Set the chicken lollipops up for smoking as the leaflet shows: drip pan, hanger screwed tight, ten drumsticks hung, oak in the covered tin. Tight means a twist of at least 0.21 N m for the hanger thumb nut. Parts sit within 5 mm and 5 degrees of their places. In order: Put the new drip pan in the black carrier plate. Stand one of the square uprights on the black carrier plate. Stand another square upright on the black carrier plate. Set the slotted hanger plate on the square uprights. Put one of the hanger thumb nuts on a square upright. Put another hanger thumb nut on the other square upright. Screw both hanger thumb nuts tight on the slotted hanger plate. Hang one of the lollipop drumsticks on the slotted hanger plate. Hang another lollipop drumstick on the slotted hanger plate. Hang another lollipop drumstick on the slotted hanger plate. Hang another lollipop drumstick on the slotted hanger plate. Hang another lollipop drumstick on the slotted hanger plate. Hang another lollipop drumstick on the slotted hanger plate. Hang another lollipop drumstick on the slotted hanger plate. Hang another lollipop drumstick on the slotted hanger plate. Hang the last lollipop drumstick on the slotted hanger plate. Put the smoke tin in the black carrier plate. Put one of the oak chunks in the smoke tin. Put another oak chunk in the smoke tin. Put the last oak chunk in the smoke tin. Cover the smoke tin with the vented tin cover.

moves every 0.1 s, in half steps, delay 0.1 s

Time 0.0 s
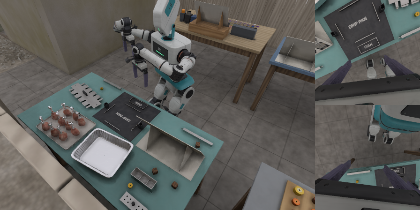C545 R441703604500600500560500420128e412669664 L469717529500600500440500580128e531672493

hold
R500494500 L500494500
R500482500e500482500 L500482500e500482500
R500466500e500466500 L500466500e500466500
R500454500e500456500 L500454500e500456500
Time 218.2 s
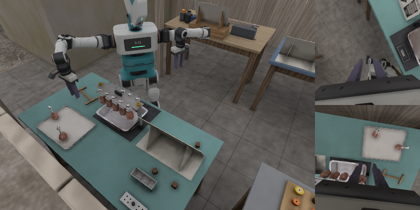C545 R366699466501600500419501558039e349645537 L539700552500600500416500445038e590656603

R407558458
R426584464498498501500
R447602474
R467610481
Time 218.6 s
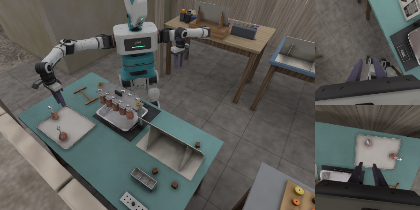C545 R348711459501600501418500558039e352651533 L539700552500600500416500445038e590656603

R484596487
R493570493
R498542497
hold
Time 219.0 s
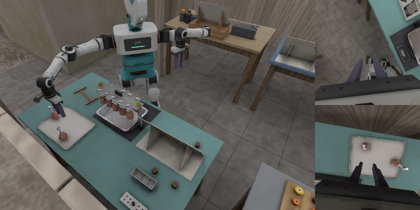C545 R343731456501600501418500558039e352660530 L539700552500600500416500445038e590656603

hold
R500500500
hold
B501500496
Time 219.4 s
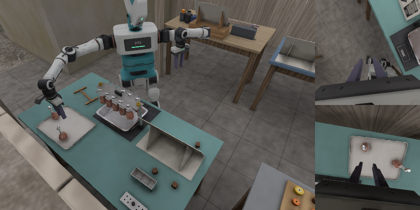C545 R343733456501600500418500558039e352661530 L539700552500600500416500445038e590656603

B502500482
B504500464
R496502501 B506500450
L496500498 B507500442
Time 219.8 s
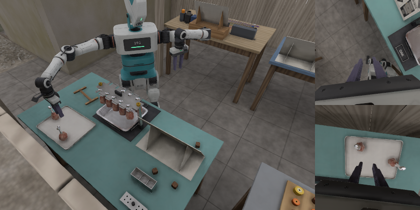C545 R335733462500600500422500562039e348661535 L536700547500600500413500450038e589656595

R498500501 L499500498 B507499442
B506499450
B504500464
B501500482
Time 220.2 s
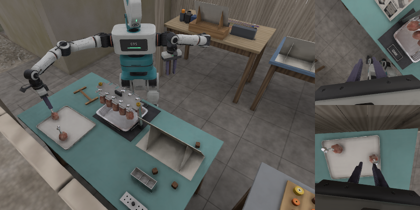C545 R307734483501600500434501575039e333661555 L521700529500600500406500467038e582656565

R504498499
R503498498 L504500502
hold
L500500500
